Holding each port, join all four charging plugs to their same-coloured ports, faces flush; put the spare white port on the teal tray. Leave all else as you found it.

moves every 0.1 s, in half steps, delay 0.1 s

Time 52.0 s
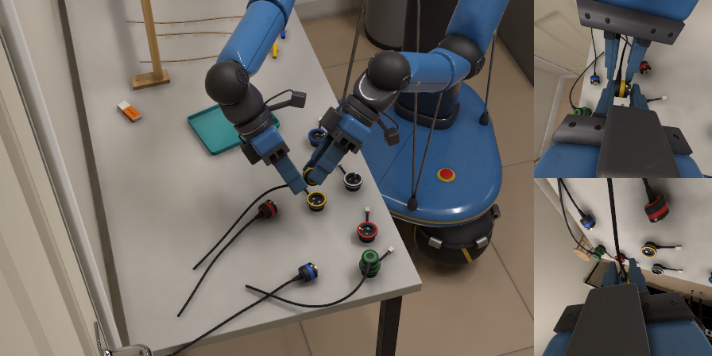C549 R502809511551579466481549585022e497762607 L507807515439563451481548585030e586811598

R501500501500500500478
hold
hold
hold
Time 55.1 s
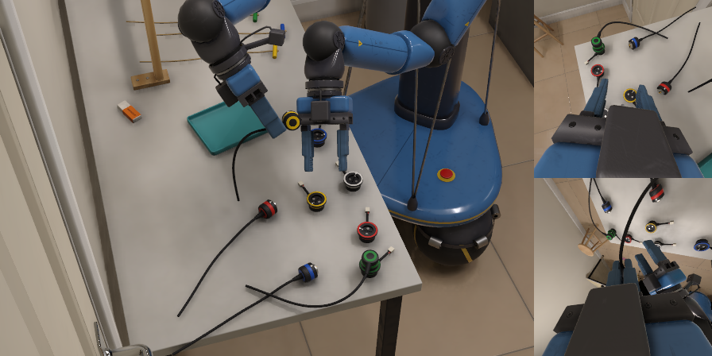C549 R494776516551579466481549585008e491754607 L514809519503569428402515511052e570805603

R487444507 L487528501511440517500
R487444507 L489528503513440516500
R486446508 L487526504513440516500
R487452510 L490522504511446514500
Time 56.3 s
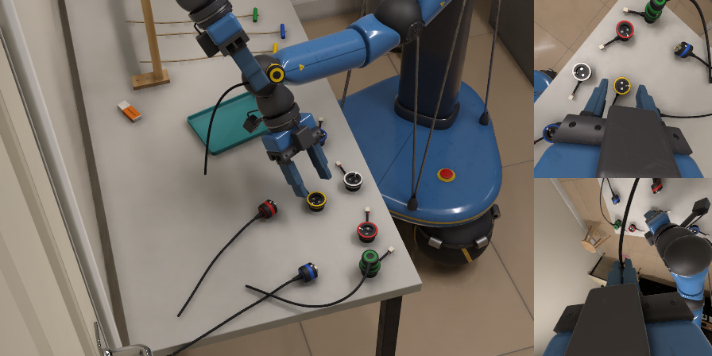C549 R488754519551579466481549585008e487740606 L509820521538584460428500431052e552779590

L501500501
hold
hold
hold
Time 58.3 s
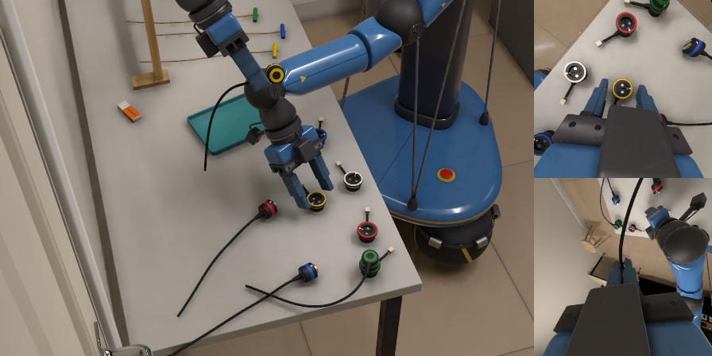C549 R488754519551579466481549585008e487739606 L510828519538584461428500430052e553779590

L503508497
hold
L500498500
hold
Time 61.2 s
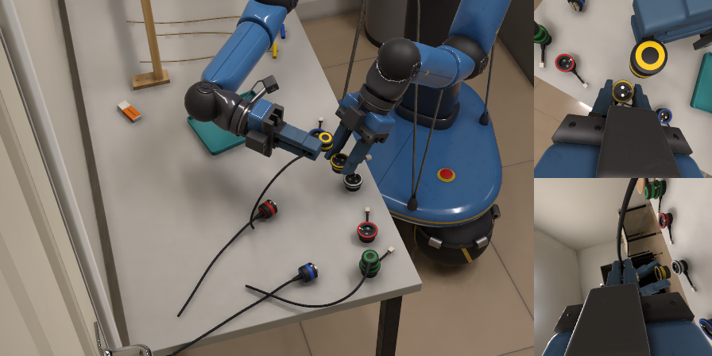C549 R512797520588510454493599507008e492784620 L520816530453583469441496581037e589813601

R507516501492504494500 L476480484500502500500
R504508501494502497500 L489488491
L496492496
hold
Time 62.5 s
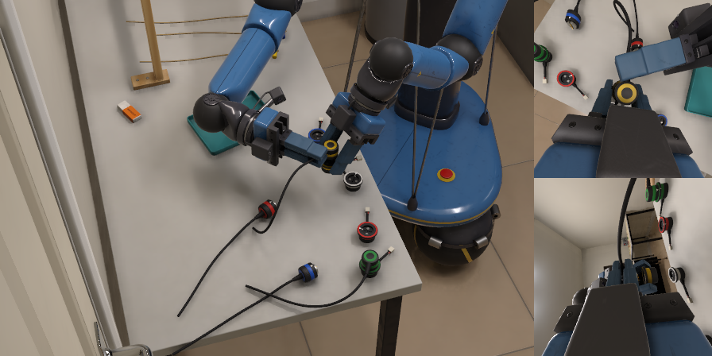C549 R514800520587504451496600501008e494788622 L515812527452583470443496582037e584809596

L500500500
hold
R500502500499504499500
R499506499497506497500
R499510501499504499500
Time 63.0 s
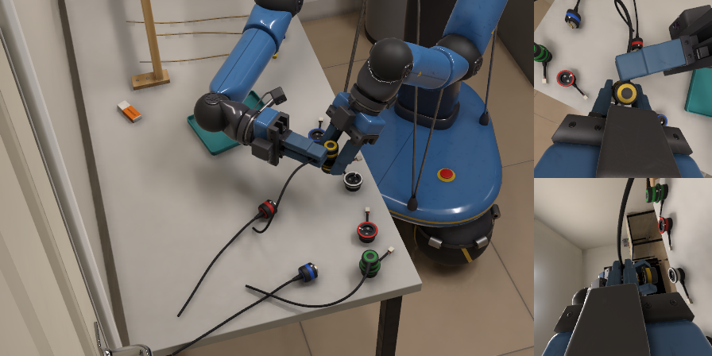C549 R514801520586503449497600501008e494789623 L515812527452583470443496582037e584809596

R499512501500502500500
R500512500499502501500
R500510500497500503500
R501518501496500507500
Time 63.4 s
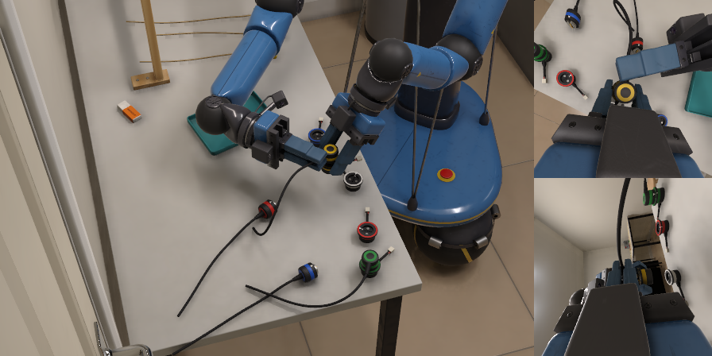C549 R513803520585502448497600499008e494790624 L515812527452583471443496582037e584809596

R501526504491500511500
R501528504491500511500
R501530504494500511500
hold
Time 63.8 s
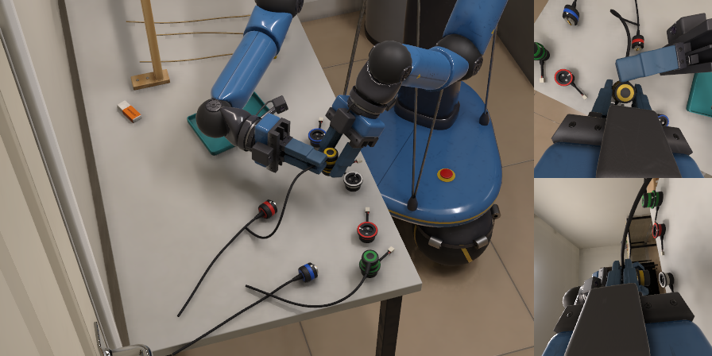C549 R513805520585503448493600493008e494789623 L515814527453583471443496582037e584809596

hold
R503510503506500500500
R503500503510500496500
R503496503510500496500
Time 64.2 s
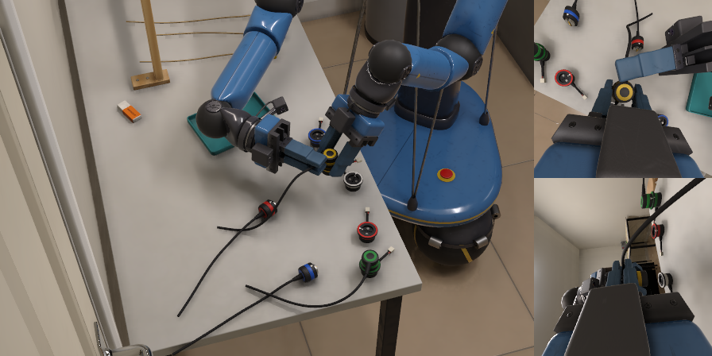C549 R513805520585503448494600495008e494789623 L515813527453583471443496582037e584809596

R503496503507498496500
R503502503
R503508503
R503508503
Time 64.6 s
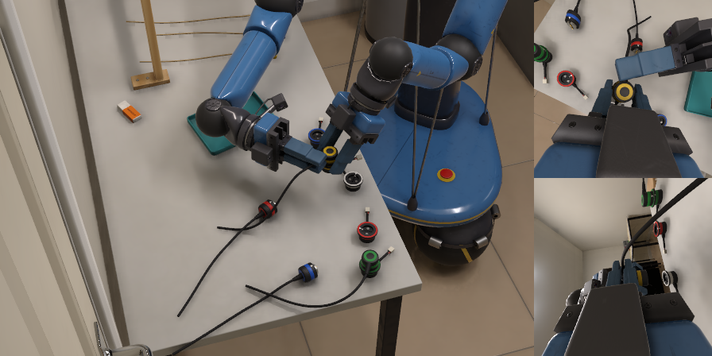C549 R513804520585502448497600498008e494789623 L515812527452583470443496582037e584808595

R503502503
hold
hold
hold
R503504503501500501510
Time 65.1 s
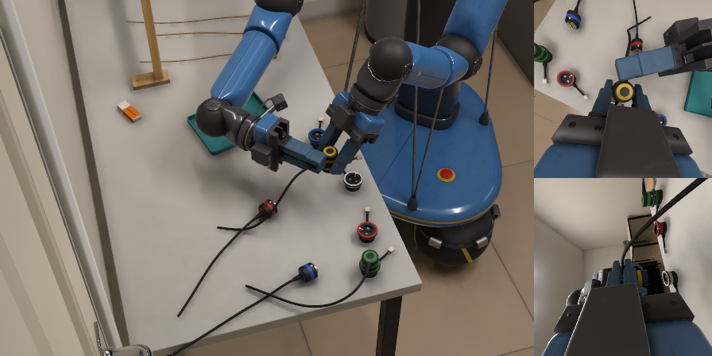C549 R513804520585502448497600498008e494789623 L515812527452583470443496582037e584808595

R503504503501500501507
hold
hold
hold
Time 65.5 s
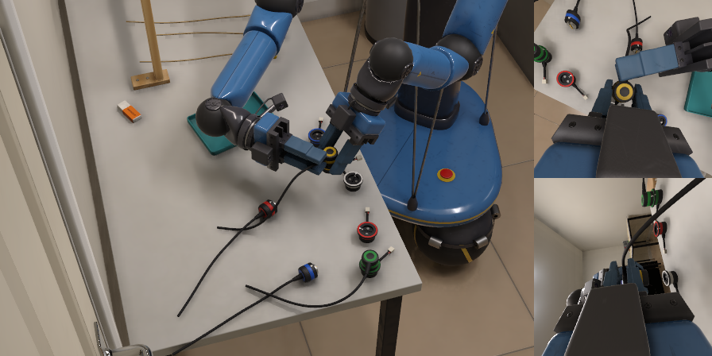C549 R513804520585502448496600499015e494789623 L515812526452583470443496582037e584809595

hold
R493500507
R477498517
R467498521 L500506494
R470498518 L493520487
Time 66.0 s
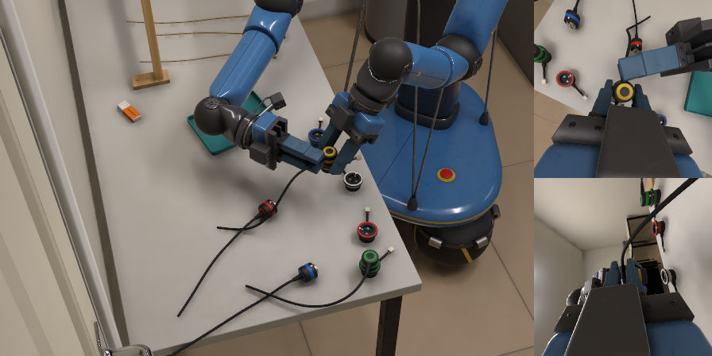C549 R511804522585503448496600499015e494790625 L515812527452583470443496582037e584809596

R474494517 L483534477499500499500
R467490521 L476544467496500499500
R462484524 L478550469496500499500
R459478524 L483550477496500499500
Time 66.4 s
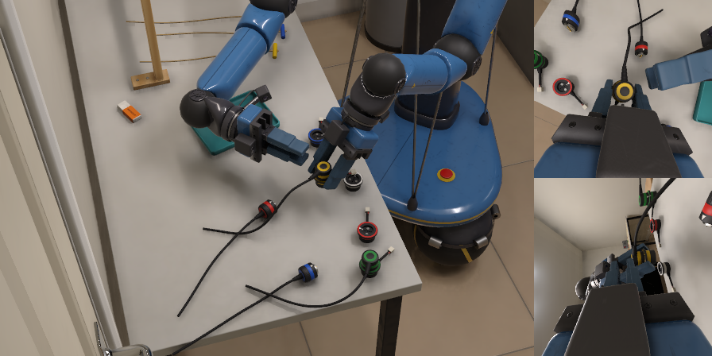C549 R504803526585503448496600499015e491792627 L512819521453583469443498582037e583808595

R460474522 L492542489
R466472522 L499532496499500499500
R474478517 L501520499
R481486513 L501510501
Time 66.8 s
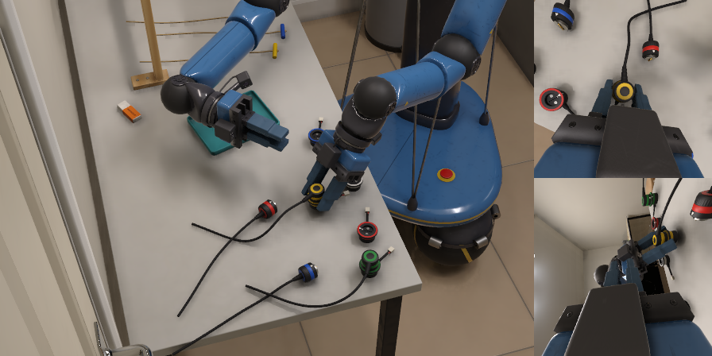C549 R495798531585503448496600499015e487793630 L509828518454583468443500582037e583808595

R490492507 L501504501
hold
R500498500 L500500500
R500498500
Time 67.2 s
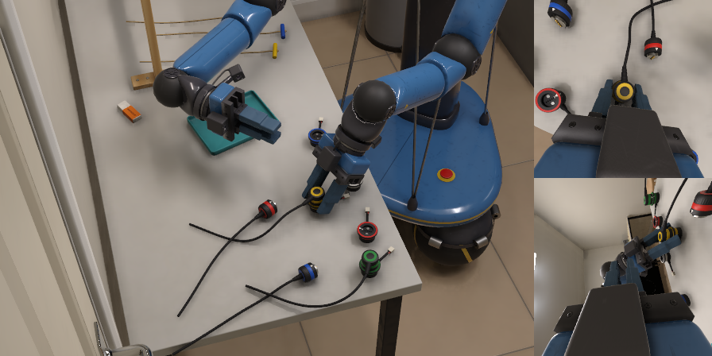C549 R493796533585503448496600499015e486793631 L509830518454583468443500582037e584808596

hold
R500500500500500500507 L501498501500500500515
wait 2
L500500500
hold
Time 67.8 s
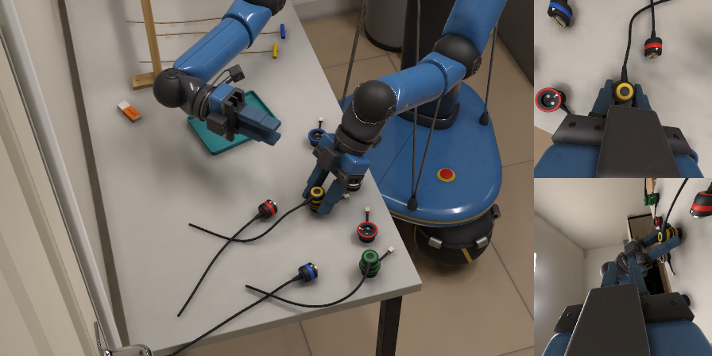C549 R493796533585503448496600499022e485792631 L509830518454583468443500582037e584808596

hold
R499498499499502501500 L506490506
R500498494496504504500 L514472511
R500500489491508508500 L523450509500502500500
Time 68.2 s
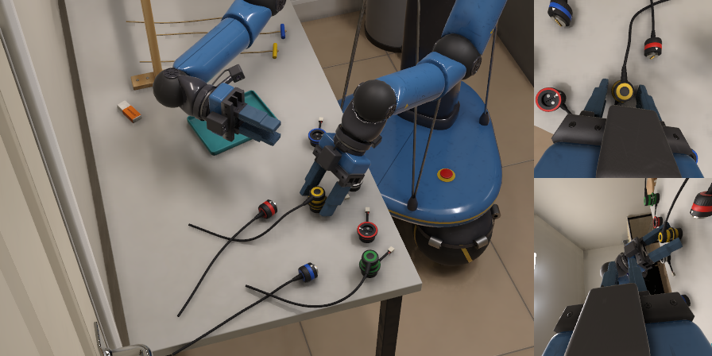C549 R493796532585503447496600499022e486793631 L510829518454583468443500582052e584808596

R497500483487510513500 L525430500500504500500
R497500480486512514500 L517430472499504501500
R496500476484516515500 L501448432499506501500
R496500476486516517500 L488474405499506501500
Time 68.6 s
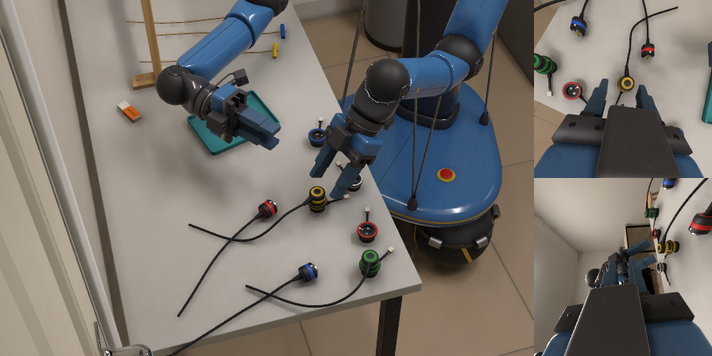C549 R492796529581505441487599491022e487794632 L514816517453582468444500583052e584806592

R496498476486516517500 L484500398499506501500
R495498477483516517500 L481518404
R495498477483516517500 L481526409499504501500
R496498479484514515500 L485526422
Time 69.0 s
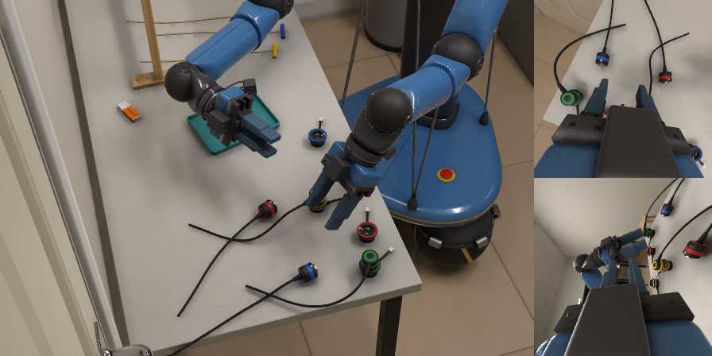C549 R491796524572508431472594481022e489797633 L511815496451582470448500586052e580793577

R497498483487512513500 L491520439499502501500
R497498489491510508500 L495514458499502501500
R499500493494506506500 L497506475
R499498496 L499502490
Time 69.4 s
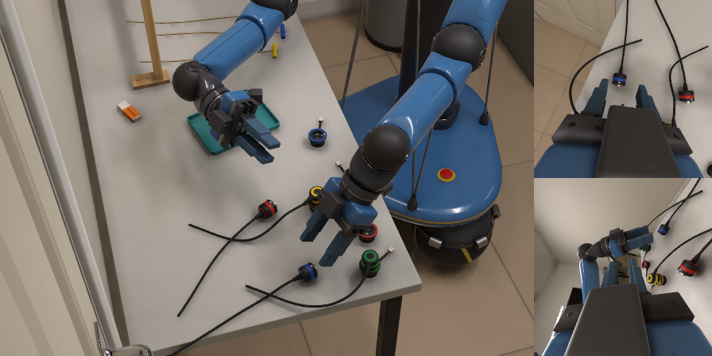C549 R490796520564507424461589476022e492799634 L508820482449581471450500587052e578779568

L500500497
hold
hold
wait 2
L496514499500502500496
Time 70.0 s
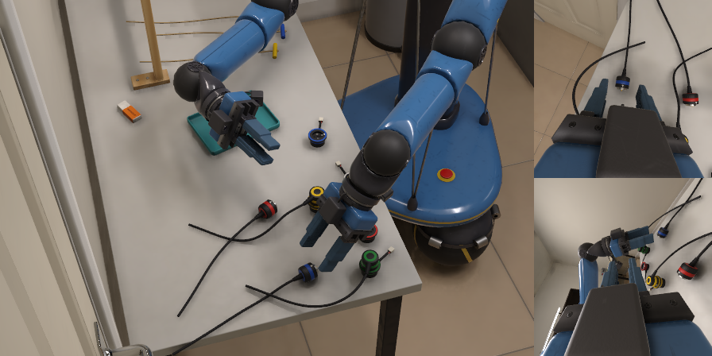C549 R490796519563507423460588475022e492799634 L508820480449581471450500587052e577778567

L492530497
L490538496
L490536496
L493526496
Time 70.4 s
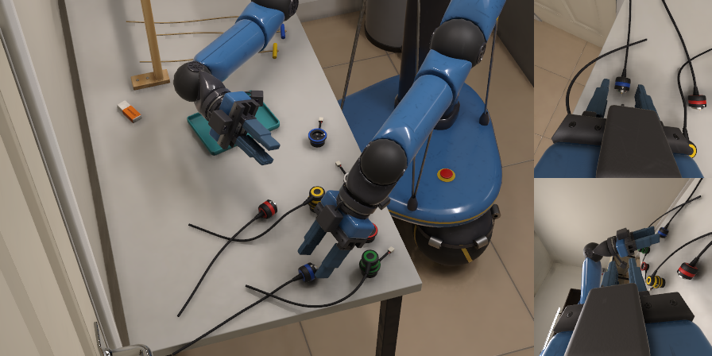C549 R490796519563507423460588475022e492799634 L507826479449581472451500587048e576775566

L496516499
hold
L500502500
hold
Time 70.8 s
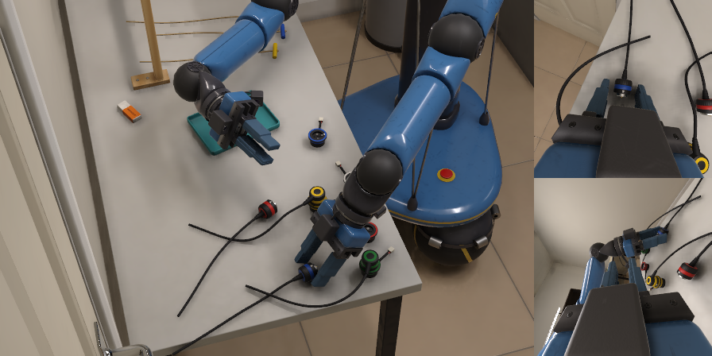C549 R490796519563507423460588475022e492799634 L505830479449581471451500587048e575771564

hold
L501498501500500500460
L501498501500500500460
L500500500500500500460
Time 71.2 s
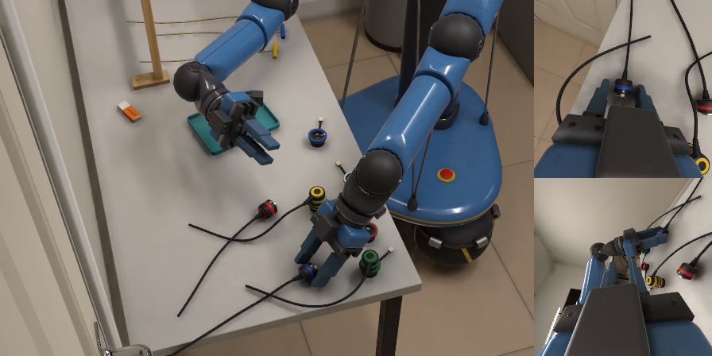C549 R490796519563507423460588475022e492799634 L505830479449581471451500587048e575771564

hold
hold
L501498501500500500463
hold
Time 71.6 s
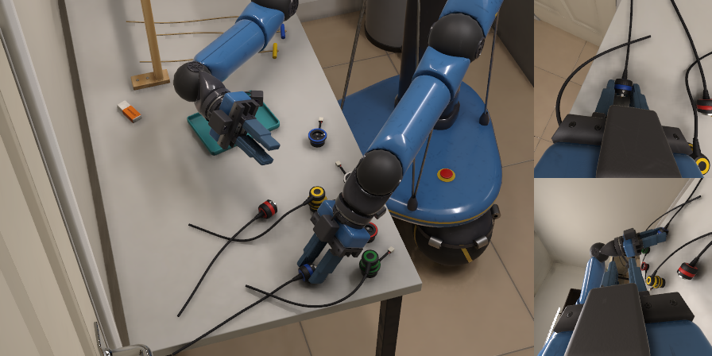C549 R490796519563507423460588475022e492799634 L505830479449581471451500587029e575771564

hold
L500496500
R501500499 L500480500500500503500
R504500496 L497460503501502507500
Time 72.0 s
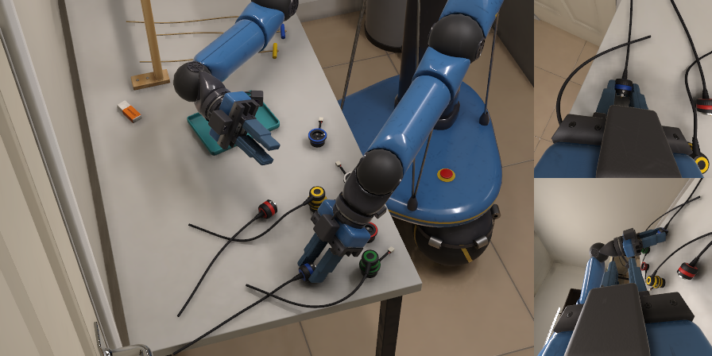C549 R490796519563507423460588475022e492799634 L505829479449581472451500587029e575771564

R507498493 L496448518505506520500
R507500493 L493438535510510533500
R510500493 L494440559512514541500
R510500490 L495444578512514544500
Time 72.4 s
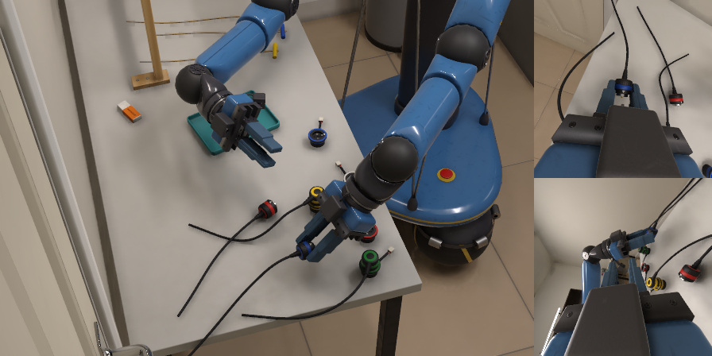C549 R491796517563507423460588475022e492798633 L504817484434572478457487589029e579780567

R510500490 L495448592512514544500
R509500492 L496450596512514544500
R507500493 L498458583512514538500
R504500493 L498466564510512530500
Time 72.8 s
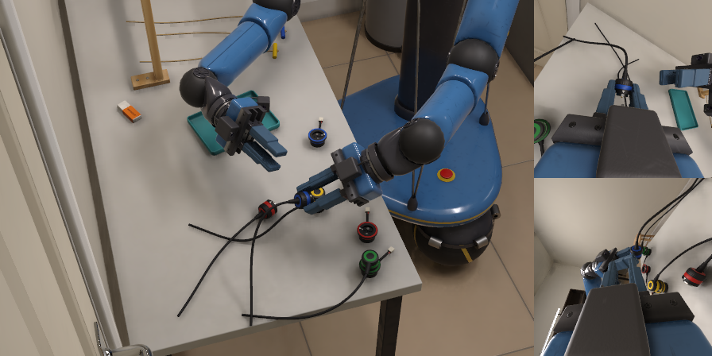C549 R493796515564507423460588475022e493797631 L504806504413548491473467591029e588797577

R503500494 L498476541507508521500
L498484524504504513500
L500492511
hold
